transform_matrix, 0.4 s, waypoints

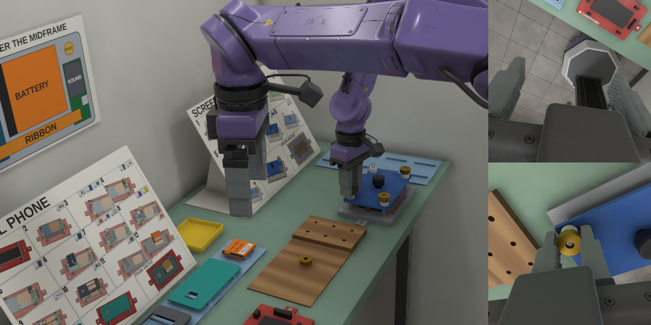R 425 -341 70, 0 0 -100, -56 -83 0, 25. L 518 277 394, 0 0 -100, 0 -100 0, 94. Base. Camera 329 1031 803, 22 -88 -43, -97 -21 -7
right matrix: 0.831 -0.556 0.002 0.425 -0.556 -0.831 -0.003 -0.341 0.003 0.001 -1.000 0.070; gripper: 0.025
left matrix: 1.000 0.001 0.001 0.518 0.001 -1.000 0.001 0.277 0.001 -0.001 -1.000 0.394; gripper: 0.094
base: 0.000 0.000 0.000

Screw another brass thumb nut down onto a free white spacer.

right matrix: -0.040 -0.999 0.004 0.426 -0.999 0.040 0.000 -0.340 0.000 -0.004 -1.000 0.071; gripper: 0.000
left matrix: 1.000 0.001 0.001 0.518 0.001 -1.000 0.000 0.277 0.001 0.000 -1.000 0.394
